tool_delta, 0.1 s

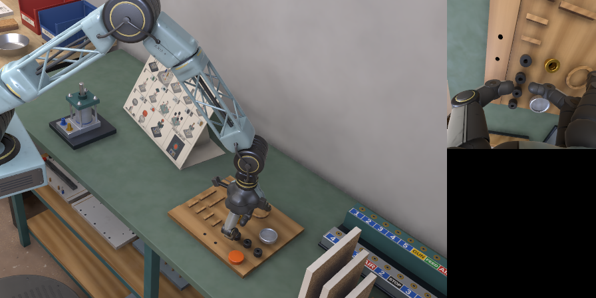R 157 1131 1086, 0 100 0, 54 0 84, 25, tips 0 -26 158, 30 124 157, 0 23 160, -30 121 160. Camera 1187, 6 61 79, 100 -10 0

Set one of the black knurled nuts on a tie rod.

R500499516500500500499t500500500i500499501m500500500r500503497
